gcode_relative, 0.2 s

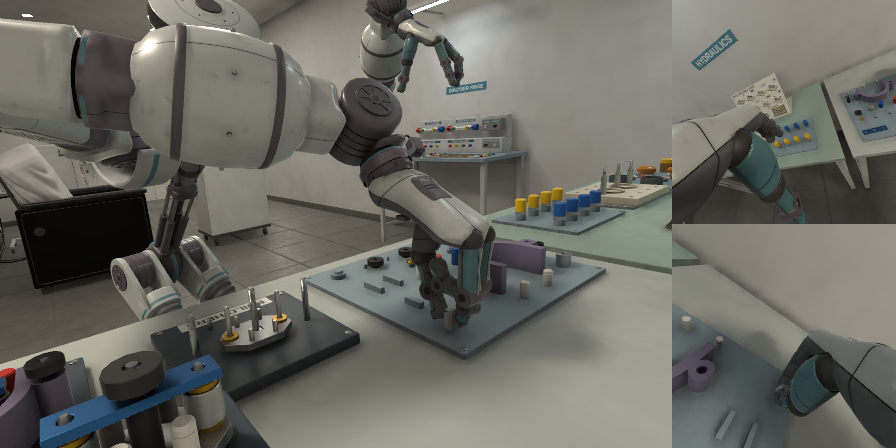R 799 -247 28, 1 0 -100, 94 -33 1, 0, tips 22 43 153, 24 71 154, 9 54 90. L 539 380 347, 0 0 -100, -100 0 0, 119, tips 22 14 152, 30 -130 154, 6 -130 154. Camera 940 -677 241, -55 80 -23, 83 55 -7

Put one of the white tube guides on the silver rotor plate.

T1 G91 G1 X-6.6 Y-6.3 Z17.2 A0.0 B0.0 C0.0 S0.5
T1 M100 (middle) 0.0 0.6 -2.5
